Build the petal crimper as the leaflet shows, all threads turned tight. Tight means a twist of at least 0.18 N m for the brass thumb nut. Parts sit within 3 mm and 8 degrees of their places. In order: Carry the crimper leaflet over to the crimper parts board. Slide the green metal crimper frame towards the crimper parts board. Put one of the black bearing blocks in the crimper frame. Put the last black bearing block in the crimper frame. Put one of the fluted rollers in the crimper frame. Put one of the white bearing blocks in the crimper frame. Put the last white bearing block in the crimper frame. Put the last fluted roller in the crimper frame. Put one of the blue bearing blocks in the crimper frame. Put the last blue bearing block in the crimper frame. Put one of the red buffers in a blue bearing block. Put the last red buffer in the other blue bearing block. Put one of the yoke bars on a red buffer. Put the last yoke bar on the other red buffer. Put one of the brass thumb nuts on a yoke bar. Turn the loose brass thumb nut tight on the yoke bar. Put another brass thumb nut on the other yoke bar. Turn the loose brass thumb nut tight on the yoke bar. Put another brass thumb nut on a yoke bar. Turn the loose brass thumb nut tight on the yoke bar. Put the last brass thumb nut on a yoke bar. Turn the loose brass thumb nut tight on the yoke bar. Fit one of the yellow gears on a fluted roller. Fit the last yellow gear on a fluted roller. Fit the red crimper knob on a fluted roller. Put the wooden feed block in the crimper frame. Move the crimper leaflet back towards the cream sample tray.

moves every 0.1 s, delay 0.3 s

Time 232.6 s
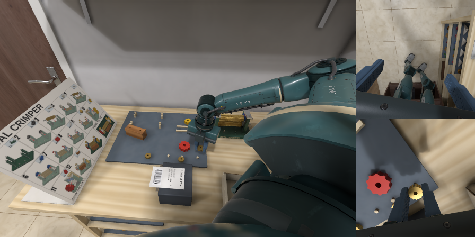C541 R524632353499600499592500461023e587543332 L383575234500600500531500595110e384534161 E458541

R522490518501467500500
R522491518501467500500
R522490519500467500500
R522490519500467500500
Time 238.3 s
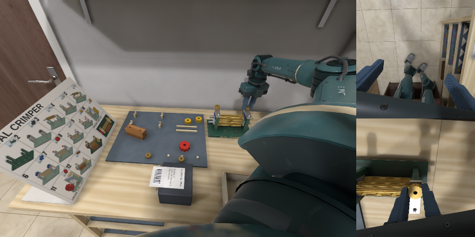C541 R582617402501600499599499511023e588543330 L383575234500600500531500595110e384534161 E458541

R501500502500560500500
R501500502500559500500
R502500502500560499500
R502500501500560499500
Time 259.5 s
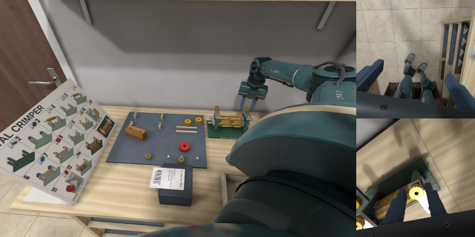C541 R581619402500600499596499473033e588546330 L383576234500600500531500595110e384535161 E458541

R500500500500444500500
R500500500501445500500e501496501
R500500500501445500500
R500499500500445500500
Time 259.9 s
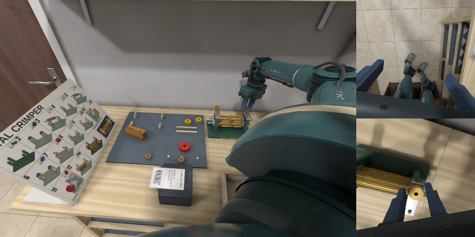C541 R581619402500600499585500552033e588546330 L383576234500600500531500595110e384535161 E458541

R500500500500444500500
R500501500500444500500
R500500500500448500467
R500500500500468500500
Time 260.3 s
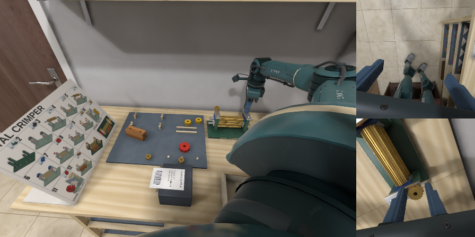C541 R581620402501600500530500595033e588546330 L383577234500600500531500595110e384535161 E458541

R500500500500488500500
hold
R500500501500504500500
R500500501500525500500
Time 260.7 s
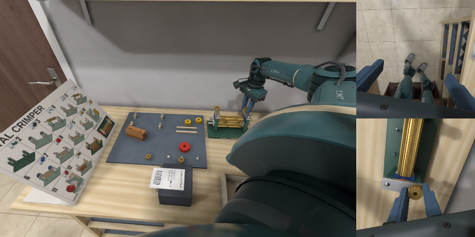C541 R581620402500600500461501592023e588546330 L383577234500600500531500595110e384535161 E458541

R500500501500548500500
R500500501500559500500
R500500501500561500500
R500500501500561500500
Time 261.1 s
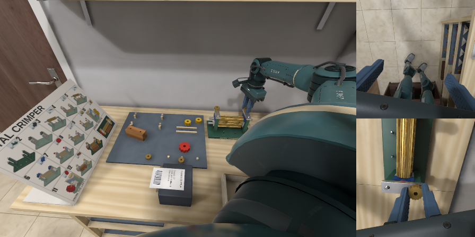C541 R581620402500600500483500599023e588546330 L383577234500600500531500595110e384535161 E458541

R500500501500560500500
R500500501499560500500
R500500500499561501500
R499500500500561500500
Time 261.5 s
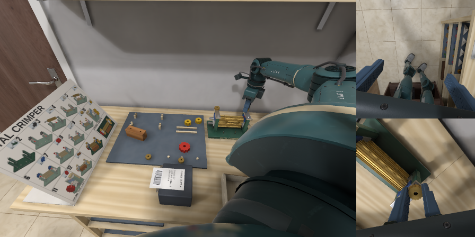C541 R581620402501600500566500575022e589546330 L383577234500600500531500595110e384535161 E458541

R499500500500560500500
R499500500500559500500
R499500500500559500500
R499500500500560500500
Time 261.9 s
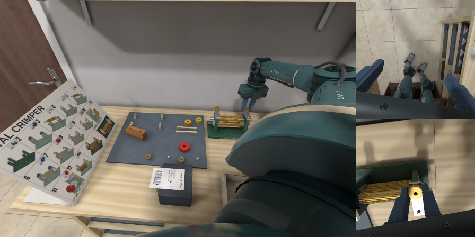C541 R582620402501600500600499495023e588546330 L383577234500600500531500595110e384535160 E458541

R499500500500560500500
R499500500500560500500
R499500501500560501500
R499500501500561501500
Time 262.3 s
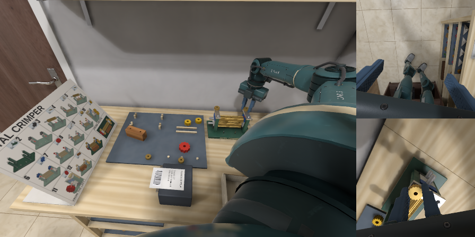C541 R582620402501600500568499427022e588546330 L383577234500600500531500595110e384535161 E458541

R499500501500558500500
R500500501500537500500
hold
R500500500500503500500
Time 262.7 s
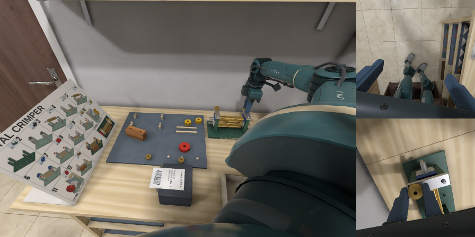C541 R581620402500600500477500403025e588547330 L383577234500600500531500595110e384535161 E458541

hold
hold
R500500500500516500500
R500500500500533500500
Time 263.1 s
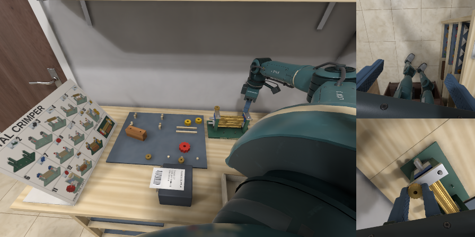C541 R581620402500600500456500410023e588547330 L383577234500600500531500595110e384535161 E458541

R500500500500539500500
R501500500499538500500
R500500500499525501500
hold
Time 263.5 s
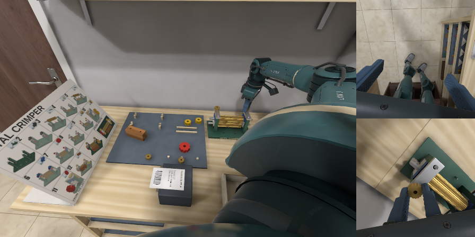C541 R581620402501600500432500427024e589547330 L383577234500600500531500595110e384535160 E458541

hold
hold
hold
hold
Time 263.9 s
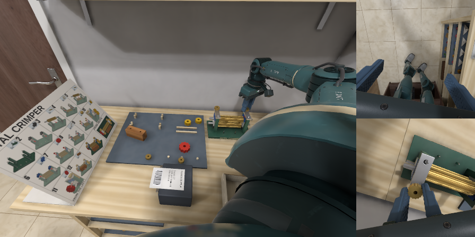C541 R581620402500600499414500450024e588547330 L383577234500600500531500595110e384535160 E458541

R499501499
hold
R499501499500500500500
hold
hold
R499501499500500500510
R499501499500500500509
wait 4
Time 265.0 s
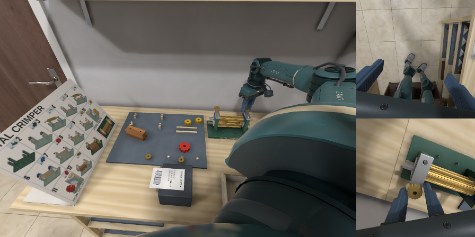C541 R581620402500600500414500450029e588547330 L383577234500600500531500595110e384535160 E458541

R499487500
R494476499500498500509
R480479498500488500500
R465490496500478500500
R455497493500472500500
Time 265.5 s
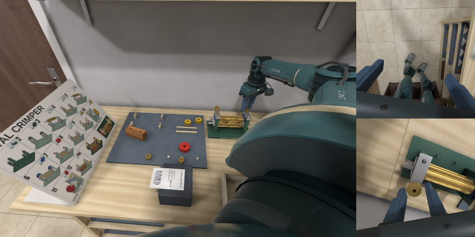C541 R581618402500600500414500450033e589546330 L383577234500600500531500595110e384535160 E458541

R452500488500469499500
R454500485500468500500
R459500484500470500500
R465501484500476500500
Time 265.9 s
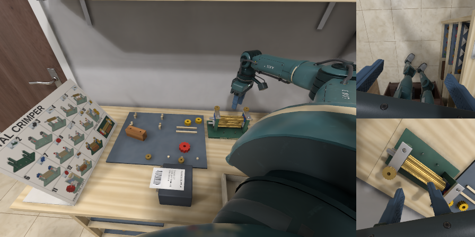C541 R565612400500600500435500424042e589545329 L383577234500600500531500595110e384535160 E458541

R467502482500480500500
R465506477500477500500
R461511472500473500500
R462516469499471500500
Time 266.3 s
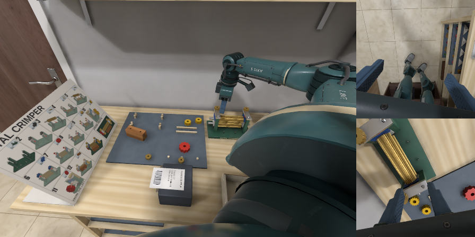C541 R550613394501600500467500405042e588546330 L383577234500600500531500595110e384535161 E458541

R465518469499471500500
R467519469500472500500
R468519468500473500500
R469518468500475501500
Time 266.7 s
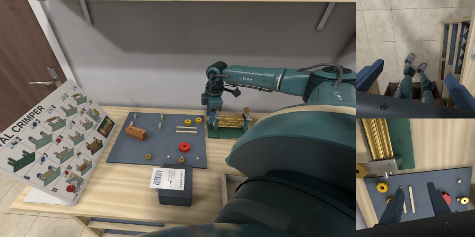C541 R532618380501600500511500401042e587547331 L383577234500600500531500595110e384535161 E458541

R472518468500476500500
R472519466499474500500e489509506
R471520464499471500500
R471520465500470500500
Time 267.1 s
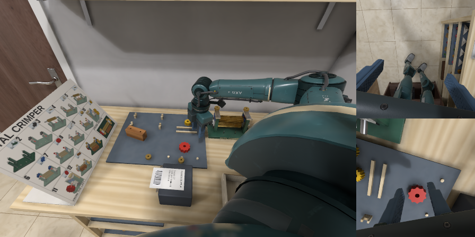C541 R520625368500600501545500411042e584552333 L383577234500600500531500595110e384535161 E458541

R474520466500472500500
R483519477500482500500
R491518488500493500500
R497512496
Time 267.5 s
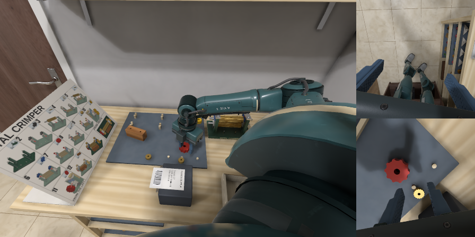C541 R507634351501600500581500441042e578557335 L383577234500600500531500595110e384535161 E458541

R499504499
hold
hold
hold
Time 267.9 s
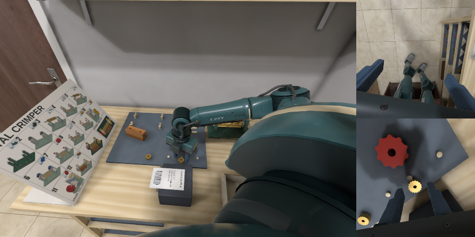C541 R503640346501600500587500451042e574562336 L383577234500600500531500595110e384535160 E458541

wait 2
R501499501
hold
R500500500
hold
R500501500
R499506500499499500500
R498512500499499501500
R499513500
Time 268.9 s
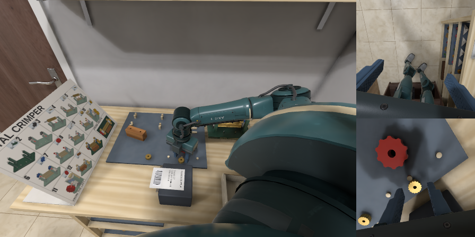C541 R503640346500600500587500450042e574562336 L383577234500600500531500595110e384535161 E458541

R500511500
R500507500
hold
hold
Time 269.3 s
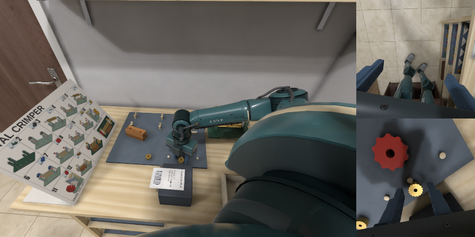C541 R503644346500600499587500451042e573564336 L383577234500600500531500595110e384535160 E458541

R500500500500500500460
R500500500500500500460
R500500500500500500460
hold
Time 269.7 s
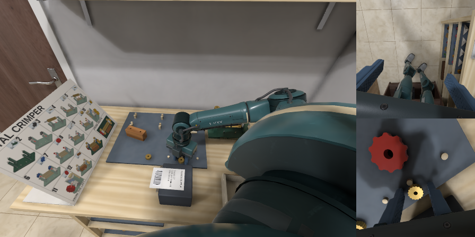C541 R503646346499600499587500451042e573565336 L383577234500600500531500595110e384535161 E458541

hold
hold
hold
hold
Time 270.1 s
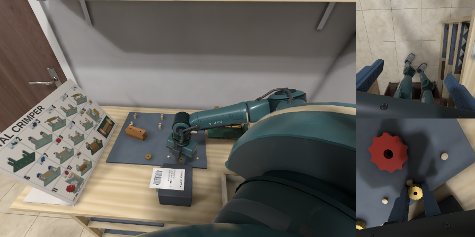C541 R503646346500600499587500451023e573565336 L383577234500600500531500595110e384535160 E458541

hold
Re502509495
Re504516491
Re504518490
Re503518490
Re502519489
Re501519488
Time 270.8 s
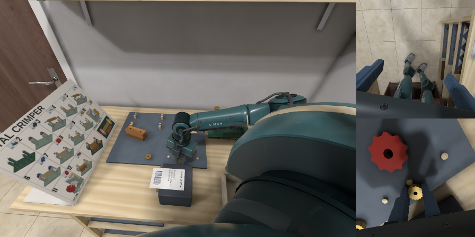C541 R503646346499600499587500451022e574568334 L383577234500600500531500595110e384535160 E458541

R501500499e500520487
Re499522486
Re498523484
Re496524483
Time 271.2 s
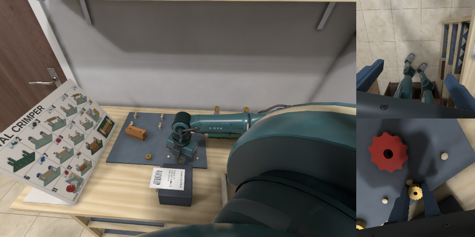C541 R503646346499600499587500451022e575576329 L383577234500600500531500595110e384535161 E458541

R501501500e495522484
Re496513490
hold
hold
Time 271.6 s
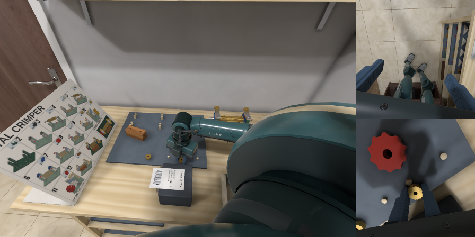C541 R503645346499600500587501451022e574586322 L383577234500600500531500595110e384535161 E458541

hold
hold
Re500495505
R499500500e502488510
Re503481515
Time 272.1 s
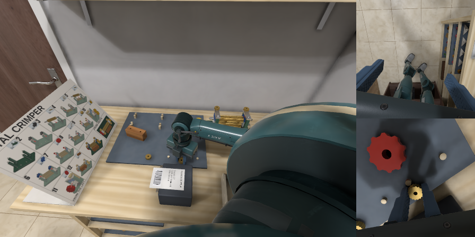C541 R503646346499600500587500451022e573589320 L383577234500600500531500595110e384535161 E458541

R500500501e503481514
R500499501e502483512
R501489501e503484510
R504478502499501500500
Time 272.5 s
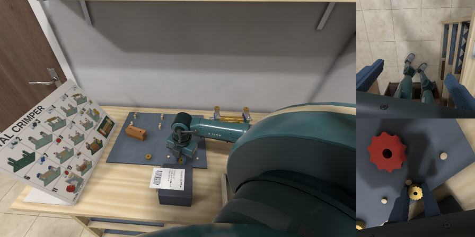C541 R503646346500600500587500451022e574585323 L383577234500600500531500595110e384535161 E458541

R512477507499512500500
R521482512500524500500
R527486515500530500500
R529488516500532500500
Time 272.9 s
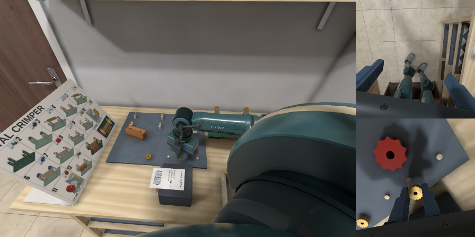C541 R504640347499600499586500449022e576578327 L383577234500600500531500595110e384535160 E458541

R529488517500532499500
R529488517500532499500
R530488517500532500500
R530489516501532500500
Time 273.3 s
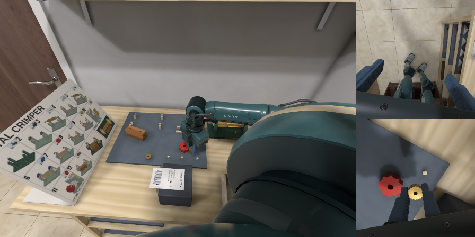C541 R516634353499600499555500416022e584569327 L383577234500600500531500595110e384535160 E458541

R529488517501532500500
R529488517500532500500
R529488517500531500500
R529488516500531500500
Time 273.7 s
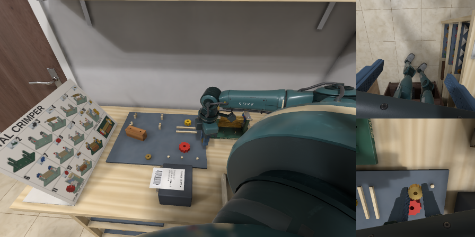C541 R528629361500600500510500400022e591556326 L383577234500600500531500595110e384535160 E458541

R524490513500526500500
R518492510500519500500
R516494509500516500500e490469503
R516494508500516500500e471447511
